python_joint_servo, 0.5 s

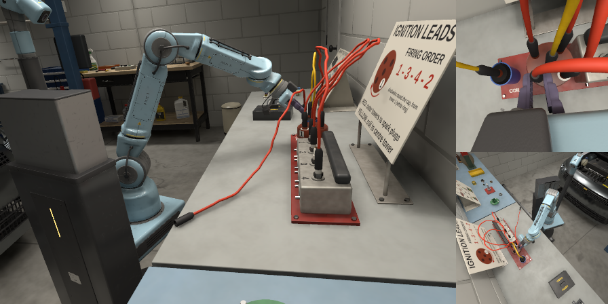R joints 58 18 11 99 -58 33 53, 404 -491 144, 21 -70 -69, -96 -29 1, 16. Torso joints 300. Base. Camera -602 -761 409, 81 46 -37, 46 -88 -9
arm.servo_j([1.014, 0.318, 0.193, 1.722, -1.016, 0.567, 0.931])
arm.gripper.move(0.016)
torso.move(0.300)
base.move(0.000, 0.000, 0.000)

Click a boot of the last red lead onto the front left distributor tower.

arm.servo_j([0.980, 0.339, 0.150, 1.761, -1.071, 0.518, 1.028])
arm.gripper.move(0.000)
